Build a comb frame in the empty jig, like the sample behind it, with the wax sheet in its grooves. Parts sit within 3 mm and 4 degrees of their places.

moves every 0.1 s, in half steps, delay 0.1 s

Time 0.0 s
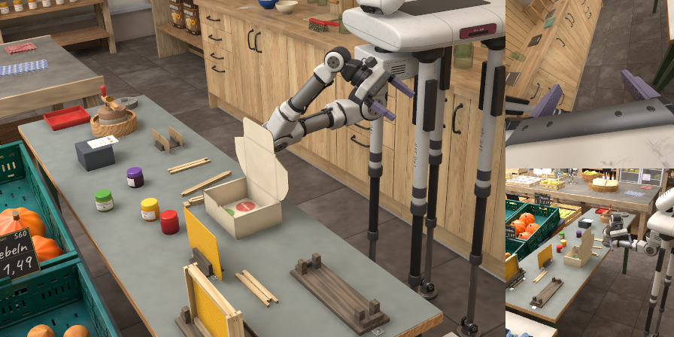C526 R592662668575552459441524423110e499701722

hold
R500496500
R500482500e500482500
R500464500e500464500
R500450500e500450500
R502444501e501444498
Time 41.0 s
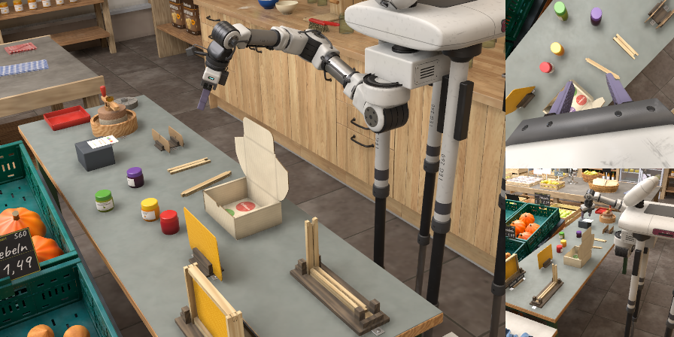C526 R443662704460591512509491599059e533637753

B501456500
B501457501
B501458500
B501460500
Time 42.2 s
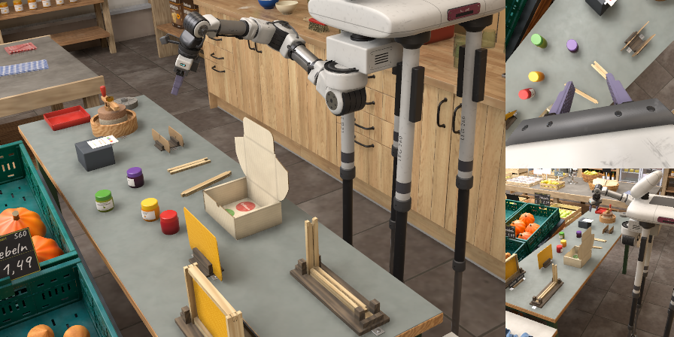C526 R420662741460591512509491599059e509637790

B500484500
B500488500
B500491500
B500494500
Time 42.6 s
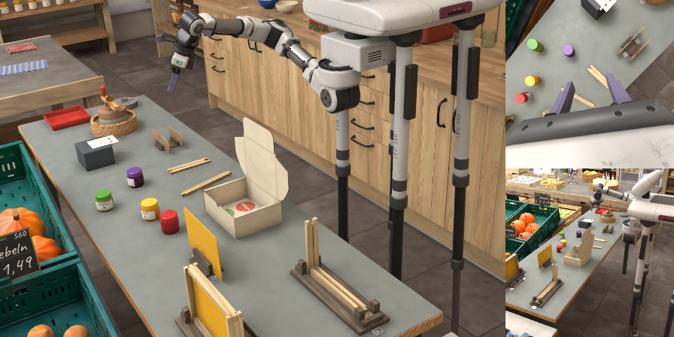C526 R416662747460591512509491599059e506637796

hold
hold
hold
R471498511497508501500
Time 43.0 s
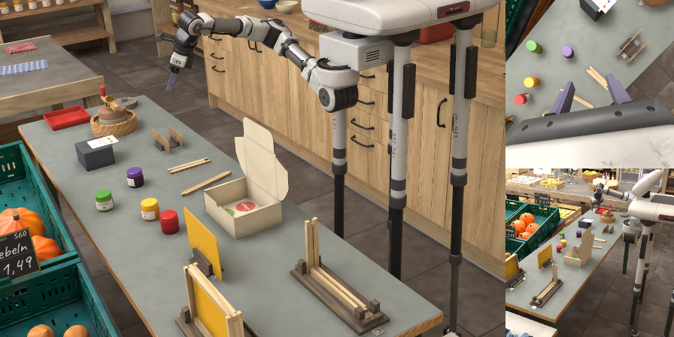C526 R416662748460591512509491599059e505637798

R443502525494518504500
R443528525489536506500
R465554515484548506500
R483564508481556507500
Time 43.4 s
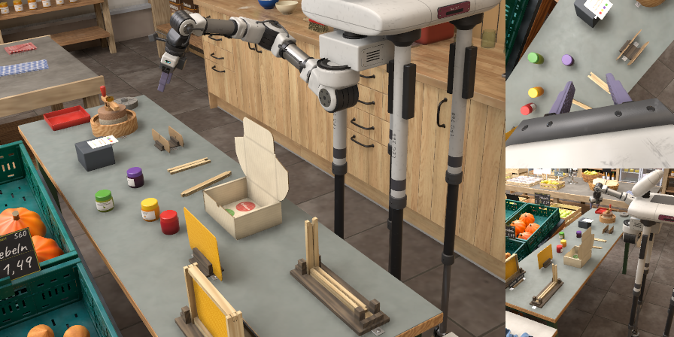C526 R408664751460591513521496598059e501638795

R491562505481558509500
R495558502481558509500
R497556503481558509500
R499554502483556508500
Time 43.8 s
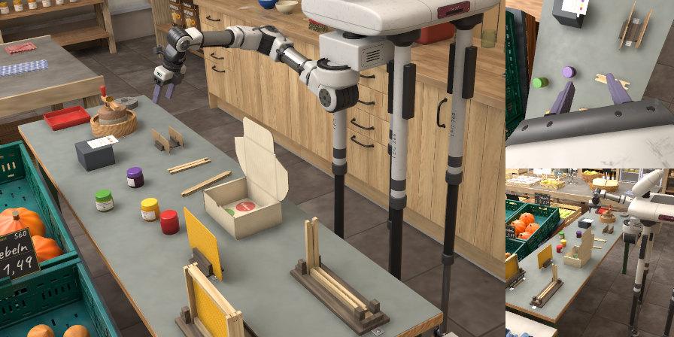C526 R405676753461590517557510581059e499642796

R501552503483558508500
R501550503485558509500
R501550503485558509500
R501550503488558508500
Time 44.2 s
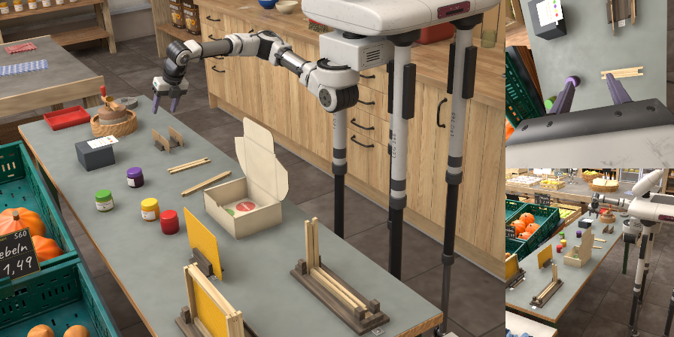C526 R405687753463591521583522551059e497646796

R503550503489560504500
R504548502490560498500
R506546501489560491500
R509548500489558486500
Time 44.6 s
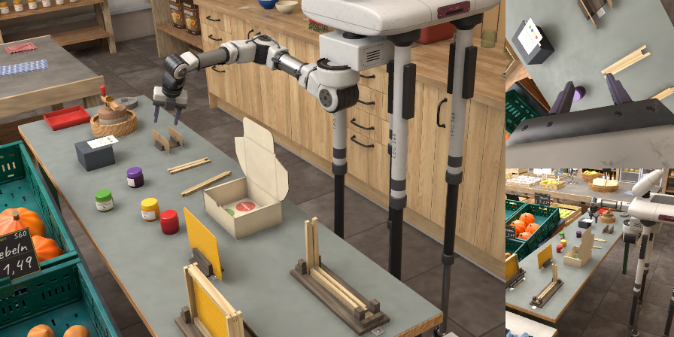C526 R405697754471592527596527512059e493650794

R509548500492558483500e464532473
R508548501495556482500e462526467
R509546500498556479500e461498456
R511546500502556477500e464478449
